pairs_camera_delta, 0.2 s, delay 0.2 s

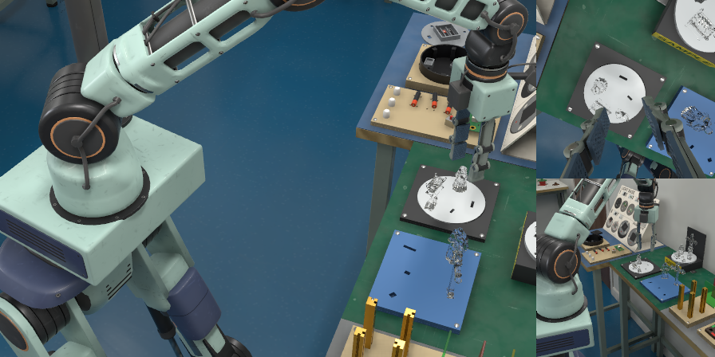R 335 -33 1352, 2 73 69, 34 64 -69, 48. Base. Camera 1034, -2 -73 -69

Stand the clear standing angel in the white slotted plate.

position x=-20 y=+59 z=-70 rotation rx=-0.5 ry=-9.3 rz=-8.6 | base forward=+0 left=+0 turn_left=+0.0
